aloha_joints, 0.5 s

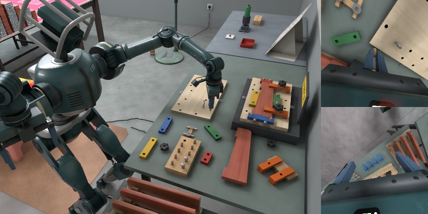R joints 159 66 -124 99 -60 115 -133, 350 -377 1087, 1 0 -100, 26 97 1, 110. L joints 115 45 -124 72 -69 81 -129, 552 349 868, 1 0 -100, -51 86 0, 9. Torso joints 253. Base. Camera 926 -588 1605, -46 65 -60, 83 56 -3
[2.001, 0.779, -2.158, 1.253, -1.198, 1.412, -2.246, 0.08, 2.767, 1.148, -2.167, 1.728, -1.045, 2.005, -2.323, 1.00, 0.253, 0.000, 0.000, 0.000]

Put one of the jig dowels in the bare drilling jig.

[2.023, 1.046, -2.136, 1.185, -1.313, 1.499, -2.253, 0.00, 2.767, 1.149, -2.167, 1.730, -1.045, 2.004, -2.322, 1.00, 0.253, 0.000, 0.000, 0.000]
